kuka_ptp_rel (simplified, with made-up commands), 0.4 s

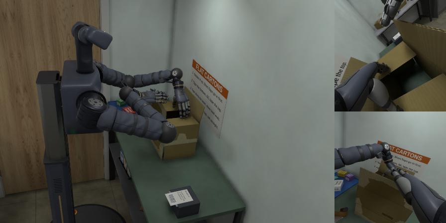R joints 71 7 -88 131 14 -97 105, 378 138 317, 24 44 -87, 93 16 34, 29, tips 55 104 74, 27 143 97, 4 153 102, -18 145 97, -40 123 85. L joints 50 35 -35 84 83 -89 -51, 562 184 232, 0 -1 -100, -13 99 -1, 96, tips 15 17 120, 21 -111 121, 5 -111 123, -12 -113 118, -28 -110 98. Torso joints 769. Base. Camera 71 -1348 1153, 23 83 -50, 97 -22 8

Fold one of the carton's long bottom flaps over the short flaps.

R: PTP_REL {A1 2.41, A2 -6.87, A3 -10.40, A4 -5.57, A5 -9.09, A6 -0.72, A7 -5.57}
R: GRIP(29.5)
